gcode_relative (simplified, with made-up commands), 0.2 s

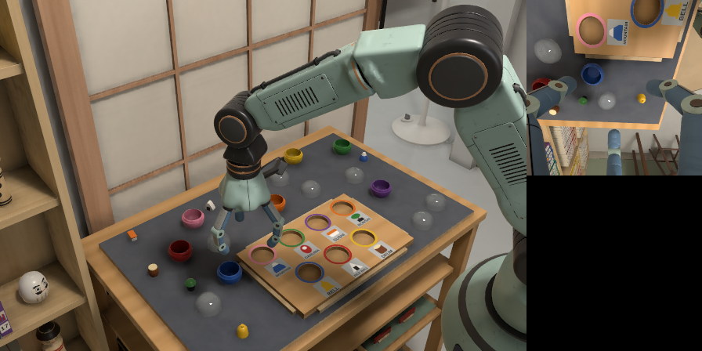R 263 -415 167, 0 0 -100, 44 90 0, 90, tips 0 -58 147, 44 25 147, -44 25 147. Base. Camera 727 209 861, -51 -63 -58, -78 63 0

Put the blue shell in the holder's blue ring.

G91 G1 X2.7 Y-15.8 Z-28.3 A0.2 B0.1 C-7.9 S72.1
M100 (thumb) 0.0 5.0 0.0
M100 (index) -5.1 -2.5 0.0
M100 (middle) 5.1 -2.5 0.0
